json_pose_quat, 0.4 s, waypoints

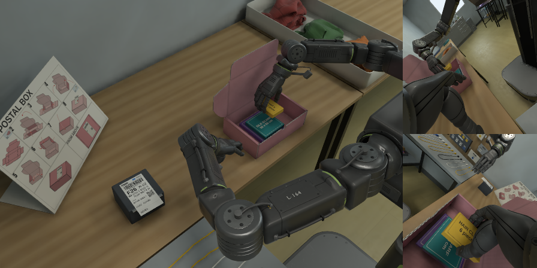R 506 -11 115, -1 0 -100, -1 100 0, 50, tips 13 8 105, 18 70 105, 3 70 105, -10 70 102, -23 66 92. L 399 299 143, 0 -3 -100, 1 100 -3, 81, tips 12 25 95, 17 -104 97, 3 -104 96, -11 -104 93, -24 -100 76. Base. Camera -98 827 1076, 51 -44 -74, -65 -76 1
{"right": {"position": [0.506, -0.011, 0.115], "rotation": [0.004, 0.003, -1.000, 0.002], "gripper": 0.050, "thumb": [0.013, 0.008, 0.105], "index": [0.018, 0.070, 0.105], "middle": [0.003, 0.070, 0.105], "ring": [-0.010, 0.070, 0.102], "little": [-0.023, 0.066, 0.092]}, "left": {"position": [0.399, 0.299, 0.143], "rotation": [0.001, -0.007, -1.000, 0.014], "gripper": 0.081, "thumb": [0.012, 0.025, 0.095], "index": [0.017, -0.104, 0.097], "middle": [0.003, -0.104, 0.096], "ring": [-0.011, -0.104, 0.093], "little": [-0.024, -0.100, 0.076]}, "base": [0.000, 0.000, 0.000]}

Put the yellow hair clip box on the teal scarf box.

{"right": {"position": [0.506, -0.002, 0.114], "rotation": [0.001, 0.016, -1.000, -0.001], "gripper": 0.035, "thumb": [0.013, 0.026, 0.103], "index": [0.018, 0.062, 0.104], "middle": [0.003, 0.064, 0.104], "ring": [-0.011, 0.067, 0.101]}, "left": {"position": [0.398, 0.298, 0.143], "rotation": [0.001, -0.003, -1.000, 0.015], "thumb": [0.012, 0.026, 0.095], "index": [0.018, -0.106, 0.094], "ring": [-0.011, -0.105, 0.093], "little": [-0.025, -0.101, 0.075]}, "base": [-0.001, 0.000, 0.000]}
